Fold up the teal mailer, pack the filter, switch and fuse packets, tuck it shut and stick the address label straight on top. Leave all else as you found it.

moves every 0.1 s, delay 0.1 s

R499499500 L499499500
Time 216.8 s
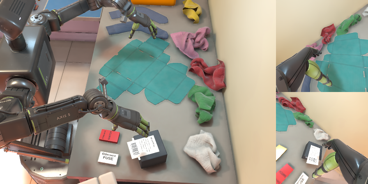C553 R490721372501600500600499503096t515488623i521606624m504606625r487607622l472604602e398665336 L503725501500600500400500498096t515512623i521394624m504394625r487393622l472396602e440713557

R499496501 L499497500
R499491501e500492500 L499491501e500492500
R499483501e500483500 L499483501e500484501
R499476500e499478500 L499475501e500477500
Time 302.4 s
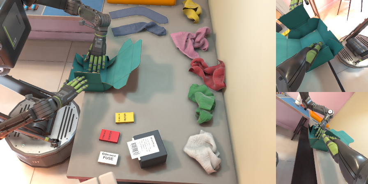C553 R422757435516594531544465583029t555604574i527643598m504655600r482645598l461623585e340743374 L438769509480596522508479597030t556396575i527356597m504346602r482356597l460377585e405735576

R505501531496500502500i500501498 Ll500502501
R503502520497500501500i500502497 Ll500501501
Ri500502497 Ll500501501
Ri500502497 Lr500503503l500502502
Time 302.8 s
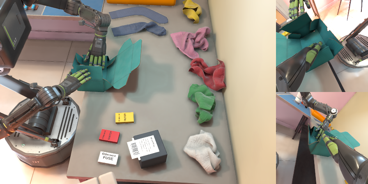C553 R423757443515595527544469584029t555604574i527641600m504655599r482645598l461623585e346744376 L438769509480596522508479597030t556396575i527356597m504346602r482355598l460377585e405735576

Rm500500501
Ri500503496
R502499498m500498503 Lr500502503
R500494486499502501500i501503495e495495495
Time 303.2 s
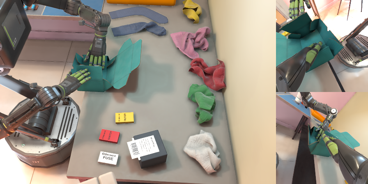C553 R423757443515595528544468584029t555604574i526641600m504655600r482645598l461623585e346744376 L438769509480596522508479597030t556396575i527356597m504346602r482355598l460377585e405735576

R499489472498503501500m501498502
R498490464497504502500i501503497 Lr500505505
R498493462497504502500 Lm490528521
R498490465496504503500i500502497 Ll499502503
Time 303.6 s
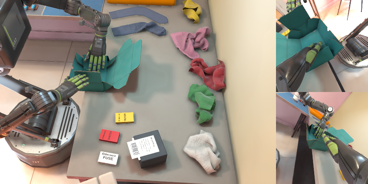C553 R422753431515596525549471582029t555604574i527643598m505653602r482645598l461623585e342740372 L438769509480596522508479598030t556396575i527356597m504346602r482355598l460377585e405735576

R499482471495503503500i500502498 Lr500502501
R501470483495501503500i500500499m499500500
R503465494495499503500 Ll500501501
R503476500496499503500 Lm490527521
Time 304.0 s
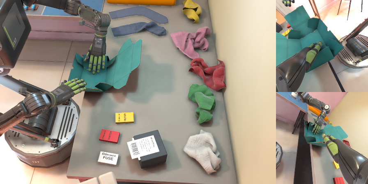C553 R421742420512598518552479583029t555604574i527643597m504653602r482645598l461623585e342729364 L438769508480596522508479598030t556396575i527356597m504347602r482356597l460377586e405735576

R502491501 Lr500501502
Lm490527521r500501502
Ll500501501
Lr500502503
hold
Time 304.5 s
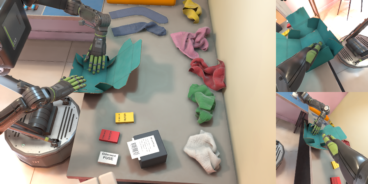C553 R421740420510598516552481583029t555604574i527643596m504653602r482645598l461623585e344727363 L438769509480596522508479597030t556396575i527356597m504346601r482355597l460377585e405735576

R503501502 Ll500502501
R504500502 Lr499501501
Lr499502502l500502502
Lr499501501l500503503
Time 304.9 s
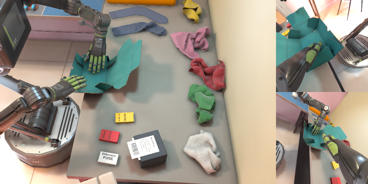C553 R421740420510598516552481583029t555604574i527643596m504653602r482645598l461623585e344727363 L438769509480596522508479597030t556396575i527356597m504346601r482355597l460377584e405735576

hold
Lr500502502
R506503506500496501500 Lr500502501
R512508516500490504500 Lr500502502
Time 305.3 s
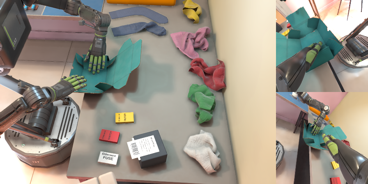C553 R421740420510598516552481583029t555604574i527643596m504653602r482645598l461623585e345727363 L438769509480596522508479597030t556396575i527356597m504346601r482355597l460378585e405735576

R518511523500485507500
R520512526501483508500 Lm491528522r500503503
R520514528499483508500 Lr500502502
R518517529496484507500
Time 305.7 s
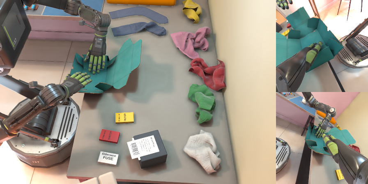C553 R428745430496598518534485593029t555604574i527643596m504653602r482645598l461623585e366731369 L438769509480596522508479597030t556396575i527356597m504346602r483355597l460378585e405735576

R515521529493487507500 Lr499503503
R511525528489490506500
R509527528487492505500
R508527528486492505500 Lm491528521r499502503l500502502
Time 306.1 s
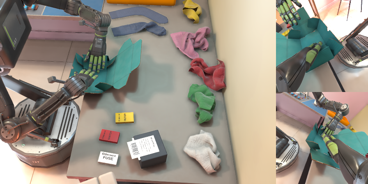C553 R432753440485599506518497598029t555604574i527643596m504653602r482645598l461623585e379734378 L438769509480596522509479597030t556396575i527356597m504346602r482356597l460378585e405735576

R507526525487493505500
R506524519489495504500 Ll500501502
R503521512491498503500
R501517505494499502500 Ll500502503
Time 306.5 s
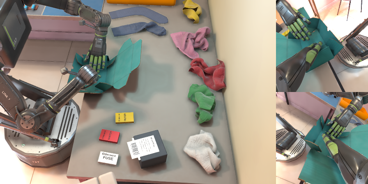C553 R434764449478596485508517598029t555604574i527643596m504653602r482645598l461623585e391736389 L438769509480596522509480598030t556396575i527356597m504347602r482355598l460378585e405735576

R500515502495500502500 Ll499501502
R500515501495501502500
R500514501496501502500 L498510508l500501501
R499513501496500502500 L499497508r500502502l500504504
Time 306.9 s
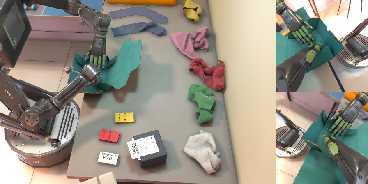C553 R435769450476595479507524597030t555604574i527643596m507655600r484646596l461623585e392736392 L438769509480596522508479597030t556396575i527356597m504347602r482355598l460377586e405735576

Rr497498503 L500486509511498502500l500501500
Rm496496506r497497504 L500477511506498500500r501499499l500498498
Rm495493509r496496505 L499472513498497498500m497518511r500498498l500497496
Rm495494508r496493508 L498470514491497496500r500498498l500497496
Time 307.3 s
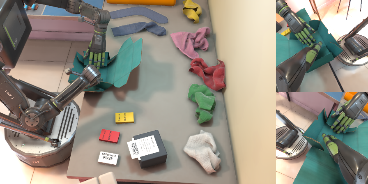C553 R435771451476595481507522597032t555604574i527643596m507659594r485650591l461623585e392737392 L438761512480594526507475597017t556396575i527356597m496371621r482357599l460379588e406732579

Rm494492510r496493509 L498471516487496495500m499502501
Rm494492510r495493508 L499471517485496494500m506482490l500498497
Rm494491511r495493509 L499470519486496492500m507477485l500498496
Rm494490511r496491510 L499468521488495490500m507481486
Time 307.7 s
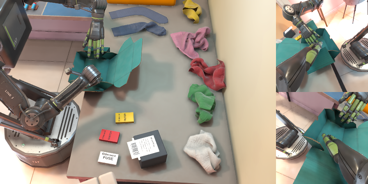C553 R435771452477595481507521598032t555604574i527643596m506658596r483649593l461623585e392737392 L437751517486599508501492600018t556396575i527356597m496371622r482355598l461379588e401731587

Rm494489512r496490510 L500471526490494491500m505491492
Rm494488513r496490510 L501480534491494493500m503492492l499498497
Rm495488512 L503491541493494495500m501494494
Rm495488513 L505500544494494498500
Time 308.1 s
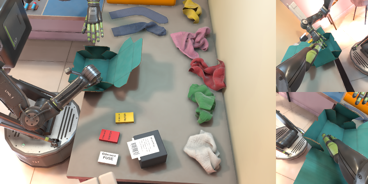C553 R435770452477596481506521598031t555604574i527643596m505657598r482647595l461623585e392737392 L438739528499600491493509599028t556396575i527356597m504351606r482355598l461379588e390727600

Rm495488513r497491509 L508508544494494499500m500499498
Rr497491509 L512514541495494499500
Rm495486514 L518522532495495500500
Rm495486514r497491510 L525532519495496500500
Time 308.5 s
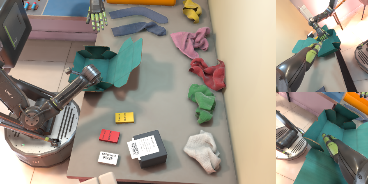C553 R435770452477596482506520598030t555604574i527643596m504656599r482646596l461623585e392737392 L441742546503598481484519597029t556396575i527356597m504347602r482355598l460379588e376724609

Rm495485514r498491510 L530539510496497499500
L532541507496497499500
Rm495485514r498491509 L525531505497498499500
L511515501
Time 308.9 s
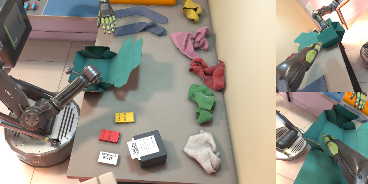C553 R435770453477596482506520598030t555604574i527643596m504654600r482645598l461623585e392737392 L453757553505596474479527594030t556396575i527356597m504347602r482355598l460379588e378731604

Rm495485514
L500499499
Rm496485514
Rm496485515
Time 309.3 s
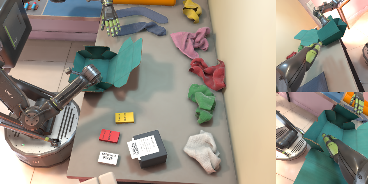C553 R435770453477596482506520598029t555604574i527643596m504654601r482644598l461623585e392737392 L456761553506596473479528594030t556396575i527356597m504347602r482355598l460379588e380733602

hold
Rr498492507
L500498499
Rr499493507
Rr499492508
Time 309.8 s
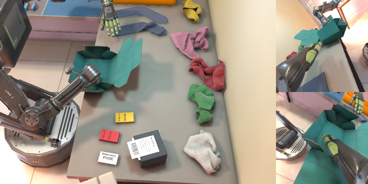C553 R435770453477596482506520598030t555604574i527643596m504654601r482644598l461623585e392737392 L456761553506596473479528594030t556396575i527356597m504347602r482355598l460379588e380733602

hold
Rm495485514r499493507
L502502499
R498510497 L513516500499499500500
R499510501m495484514 L525531499499498500500
R499511500 L531537491499498500500
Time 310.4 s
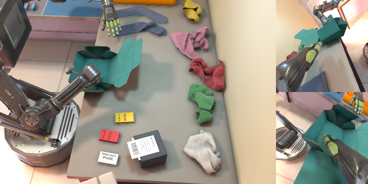C553 R435770453477596482507520598029t555604574i527643596m504654602r482644598l461623585e392737392 L458764554506596472478528593030t556396575i527356597m504347602r482355598l460379588e381734600

L532533481499499499500
Rm494486512r498497503 L530525469498499499500
Rm494488511r498498503 L527517460
Rr498498502 L525514456499500499500
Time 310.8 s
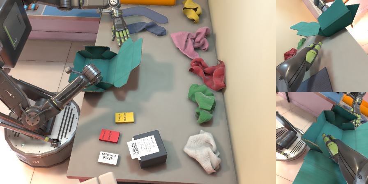C553 R435770454478596483507519598028t555604574i527643596m505651604r483642601l461623585e392737393 L471777546507595470476531592030t556396575i527356597m504347602r482355598l460379588e392739588

L523512456
Rm493488511r497497503 L516508458499501499500
Rr497499501 L509503460499502499500
R497511498 L501500462500503499500
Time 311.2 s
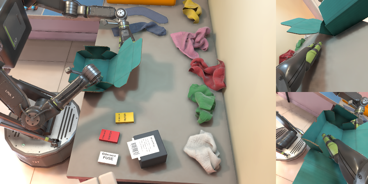C553 R435770453477596483507519598028t555604574i527643596m506652603r483643600l461623585e392737393 L481782527507595468477532592030t556396575i527356597m504347602r482355598l460379588e402740575

Rm492488511r497499501 L497496465500504499500
Rm492489511r497499500 L488491477500507500500
Rm492489510r497500500 L482485489499510500500
L477486496499512500500
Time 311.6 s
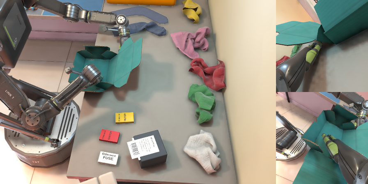C553 R435770453477596483507519598029t555604574i527643596m505653603r483643599l461623585e392737393 L479781513505595468484532593030t556396575i527356597m504347602r482355598l460379588e404742569

L477489497500513501500
Rr497500500 L485494499500509501500
Rm491489510 Le501497503
hold
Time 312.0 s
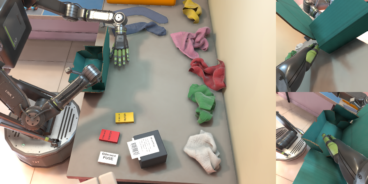C553 R435770453477596483507519598029t555604574i527643596m505653602r483644598l461623585e392737393 L470776511500595467499533595029t554396575i527356597m504347602r482355598l460379588e403742571

Lt503501499
Lt503501499
Rm491489511 Lt504501499
Lt503500499
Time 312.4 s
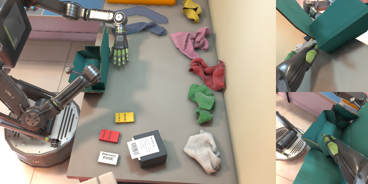C553 R435770453477596483507519598029t555604574i527643596m505653602r482645598l461623585e392737393 L470776511499594467499533594029t554396575i527356597m504347602r482355598l460379588e403741572

Rm490489511r497499500 L499500501t502500499
L499500501t504501499
hold
Rm490489511r498498502
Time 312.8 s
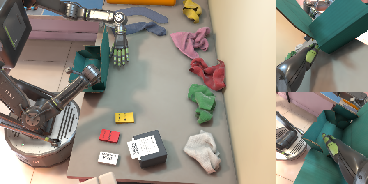C553 R435770453477596483506519598030t555604574i527643596m505654601r482645597l461623585e392737393 L470776512499594467499533594029t554395574i527356597m504347602r482355598l460379588e403741572

Rm491489511
R498511498493501504500m491489510 Lt505502500
R497513496497502505500r499498503
R496515495501503505500
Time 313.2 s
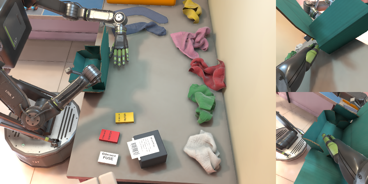C553 R435770453476596484506518598030t555604574i527643596m504654601r481645596l461623585e392738393 L470776512499594467499533594029t555395574i527356597m504347602r482355598l460379588e403741572

R496515494503504505500m491487512
R497513494501503505500r500498503
Rm493490509 Lt505502501
Rm494492507r501500501 L501499511501500499500
